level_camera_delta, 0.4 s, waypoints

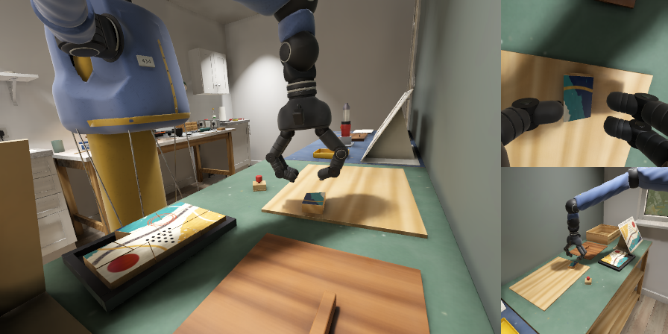R 117 163 494, 5 100 -2, -92 5 38, 44, tips 0 -34 159, 15 33 160, -15 33 160. Camera 242, -2 25 97, 100 7 0

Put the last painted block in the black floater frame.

R516516504502499505500t500500500i500500500m500500500
